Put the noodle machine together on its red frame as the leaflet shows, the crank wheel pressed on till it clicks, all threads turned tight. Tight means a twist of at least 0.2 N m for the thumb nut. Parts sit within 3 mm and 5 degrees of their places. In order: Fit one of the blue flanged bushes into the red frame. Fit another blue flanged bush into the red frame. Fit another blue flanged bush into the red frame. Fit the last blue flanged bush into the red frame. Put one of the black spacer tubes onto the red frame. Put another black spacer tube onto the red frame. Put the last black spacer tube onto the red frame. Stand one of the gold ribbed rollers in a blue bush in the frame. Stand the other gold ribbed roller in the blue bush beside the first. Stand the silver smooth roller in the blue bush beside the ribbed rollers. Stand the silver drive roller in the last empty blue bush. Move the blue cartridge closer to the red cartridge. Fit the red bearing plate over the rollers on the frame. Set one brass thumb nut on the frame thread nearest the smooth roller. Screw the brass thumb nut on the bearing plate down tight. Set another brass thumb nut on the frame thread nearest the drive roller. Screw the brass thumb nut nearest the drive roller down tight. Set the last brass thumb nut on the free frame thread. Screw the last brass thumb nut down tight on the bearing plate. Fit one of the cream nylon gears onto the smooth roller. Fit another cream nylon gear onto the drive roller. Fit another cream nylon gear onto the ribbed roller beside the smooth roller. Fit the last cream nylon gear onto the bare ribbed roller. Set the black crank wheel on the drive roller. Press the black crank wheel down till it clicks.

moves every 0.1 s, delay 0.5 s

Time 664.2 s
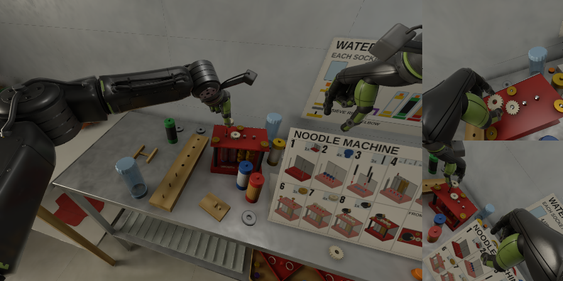C543 R568557329500600500484500599026t515519624i515575626m506543574r490540566l479539560e628536261 L515592371526597498491500400015t515473624i515433625m506455562r490457556l478458550e431544312 E501543

L494508496
hold
hold
hold
hold
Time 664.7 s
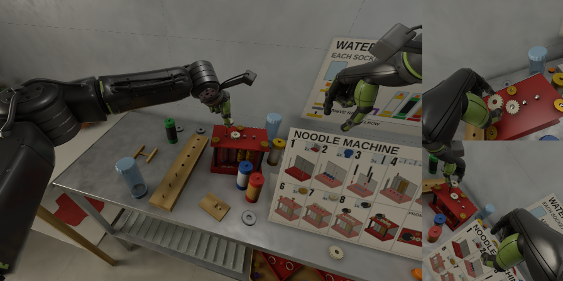C543 R568557329500600500484500599026t515519624i515575626m506543574r490540566l479539560e628536261 L514592370526597498491500400015t515473624i515433625m506455562r490457556l478458550e430545312 E501543

L499501499500501500500
L499503499
L499504499500501500500
L499504499
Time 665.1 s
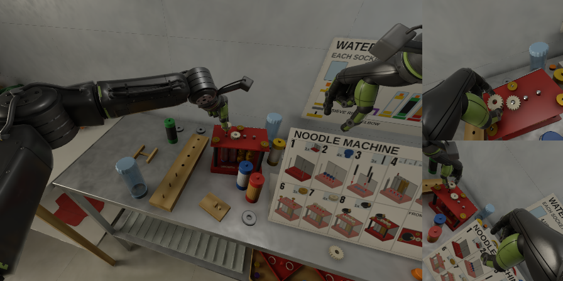C543 R568557329501600500484500599026t515519624i515575626m506543574r490540566l479539560e628536261 L513595370526597498491500400015t515473624i515433625m506455562r490457556l478458550e429546312 E501543

L499504498
L499503498
hold
hold
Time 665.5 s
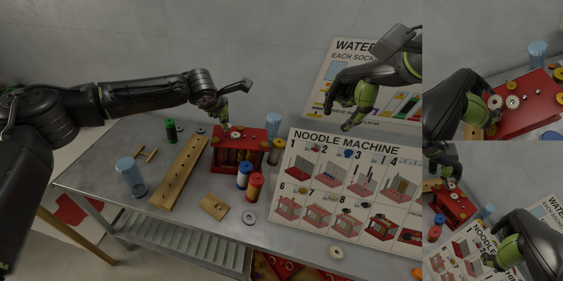C543 R568557329500600500484500599026t515519624i515575626m506543574r490540566l479539560e628536261 L513596370526597497490500401015t515473624i515433625m506455562r490457556l478458550e429546312 E501543

hold
hold
hold
hold
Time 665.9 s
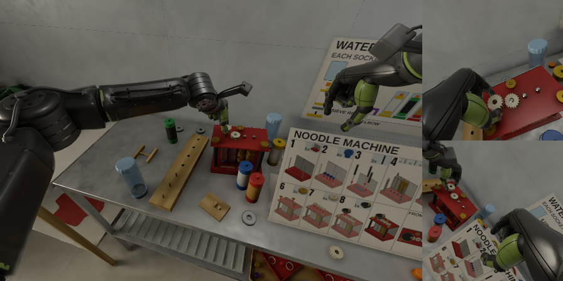C543 R568557329500600500484500599026t515519624i515575626m506543574r490540566l479539560e628536261 L513598369526597497489500401015t515473624i515433625m506455562r490457556l478458550e428547312 E501543

hold
L499501499
L499504499
L499506499
L499506499
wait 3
L499500499
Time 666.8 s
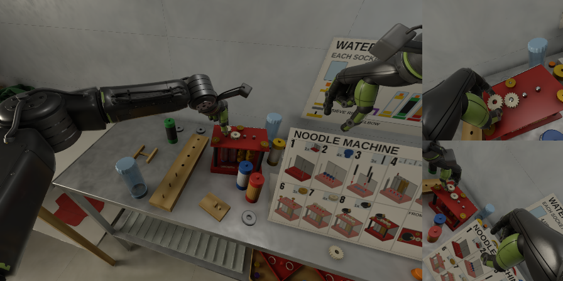C543 R568557329500600500484500599026t515519624i515575626m506543574r490540566l479539560e628536261 L513599370526597497489500401015t515473624i515433625m506455562r490457556l478458550e428548312 E501543

hold
L499502499
L499503499e501498500
L499504499e501499500
L499502499
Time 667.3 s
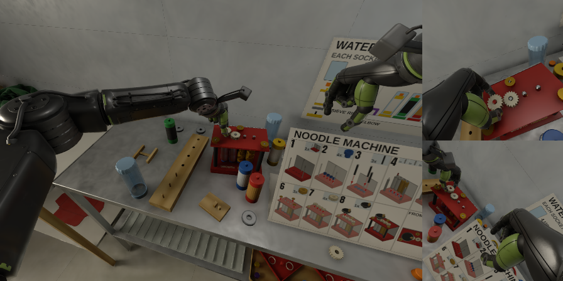C543 R568557329500600500484500599026t515519624i515575626m506543574r490540566l479539560e628536261 L513601370526597497489500401015t515473624i515433625m506455562r490457556l478458550e428549312 E501543

L499502499
hold
hold
hold
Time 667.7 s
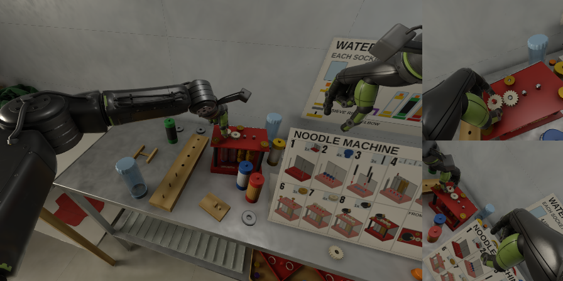C543 R568557329500600500484500599026t515519624i515575626m506543574r490540566l479539560e628536261 L513602370526597497489500401015t515474624i515433625m506455562r490457556l478458550e429549312 E501543

L498504499
L498508498
L498506498
L499503499t499491498i502509498
Lt499490498i502512498
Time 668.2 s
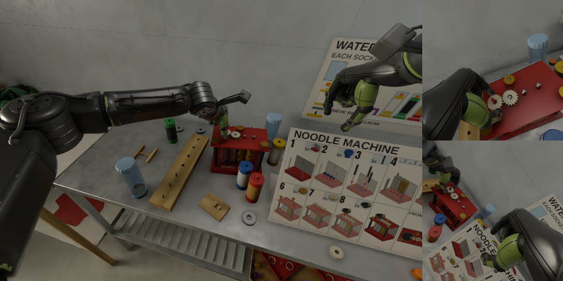C543 R568557329500600500484500599026t515519624i515575626m506543574r490540566l479539560e628536261 L513603370526597497489500401015t515474624i515433625m506455562r490457556l478458550e429549313 E501543

Lt499487497i502513497
L499502499t500484496i502516496
L499500499t501482495i503517495
L499498499t501481495i503518494
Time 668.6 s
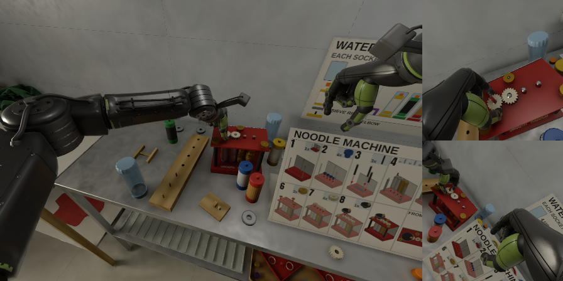C543 R568557329501600500484500599026t515519624i515575626m506543574r490540566l479539560e628536262 L513605370526597497489500401014t515473624i515432625m506455562r490457556l478458550e429551313 E501543

L499497499
Lt501484496i502515496
Lt501490498i501509498
Lt501492498i500507498
R500497498500499500500t500497500i500503500 Lt501494499i500506499
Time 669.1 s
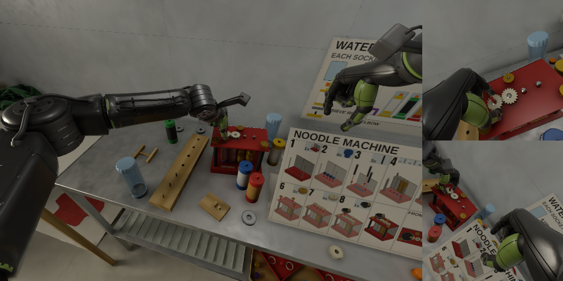C543 R568557329500600500484500599026t515519624i515575626m506543574r490540566l479539560e628536262 L513605370526597497489500401014t515473624i515433625m506455562r490457556l478458550e429551313 E501543

R502488494500494500500 Lt500498500i500502500
R505482488500489500500 Lt500501500i501500500
R509502480500485500500 Lt500503500i501498500
R513529475500482500500 L499497499t500504500i501496500
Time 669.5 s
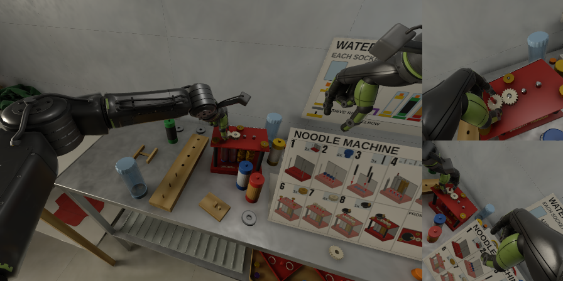C543 R568557329500600500484500599026t515519624i515575626m506543574r490540566l479539560e628536261 L513604369526597497489500401014t514473624i516433625m506455562r490457556l478458550e429550312 E501543

R514544474500481500500 L499486499t501506500i500493500m500501505r500502504l500502504
R514546474500482500500 L498473498i499495500m500501506r500501503l500501503
R513546475500482500500 L494459496500501502500m500500507r500502506l501502505
R512546475500481500500 L488452493500501503500t500501500m500500506r500500504e494471495
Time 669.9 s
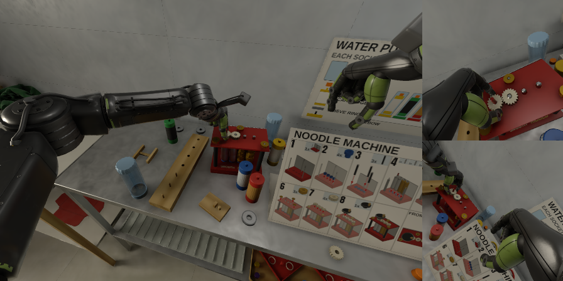C543 R569553326500600500476500597029t515516624i515577626m506544574r490540566l479539560e629536259 L513604369526597497489500401016t514475624i516432626m506455562r490457556l478458550e429550312 E501543

R512545475500481500500 L478452488501502504500m500500505r500500504l500500502
R513545475500482500500 L468458483501502504500r500500502l500500502
R512546475500482500500e496513468 L460467478500501504500m500500502r500500502l501501502
R512546475500481500500e496511472 L455473476500501504500r500500502l501501503
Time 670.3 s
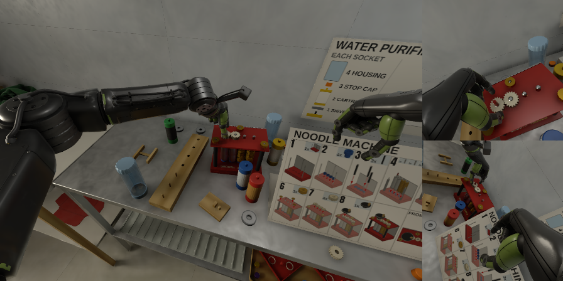C543 R575569316500600500451500587030t515516624i515578626m506544574r490540566l479539560e634548244 L513599370526597497489500401024t515480624i516426626m506456566r490458559l478460553e428548312 E501543

R513545476500481500500e496508477 L453478476500501504500
R513546477500481499500e496506484 L452479475501502504500r500501501
R511548480500482499500 L452480475501502504500r500501501
R509548484500482500500 L452480475500501504500
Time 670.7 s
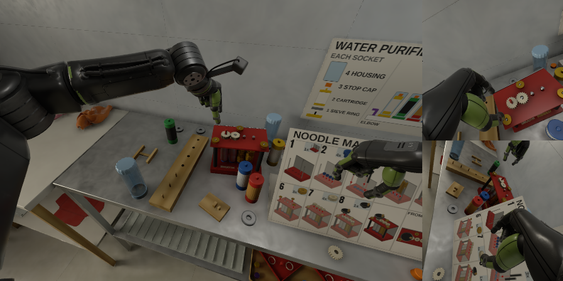C543 R581589306500600500430500571030t515516624i515578626m506544574r490540566l479539560e635556226 L504580365520598498487501401026t515481624i515425626m506456573r490459563l478460557e421537309 E501543

R505544489500483500500 L452481475500501505500
R502535495501486499500 L452481475500501505500e469497467
R500520498 L452481475500501504500e471499466
R500506499500498500500 L451480475500502504500e472504466
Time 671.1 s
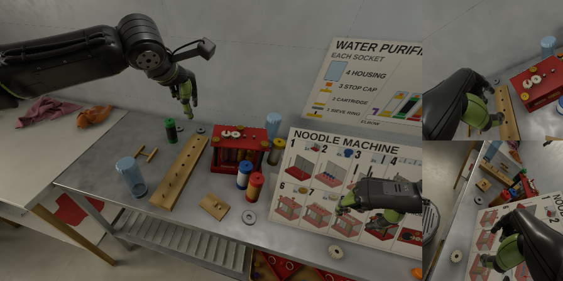C543 R587610296500600500413500549030t515516624i515578626m506544574r490540566l479539560e633560217 L485570355515599499486501401026t515481624i515425626m506456574r490459566l479461559e405532300 E501543

R499499499 L451479475500502504500e475505466
L454483475500501504500e478506467
L463496480500501504500
L475510487500501503500
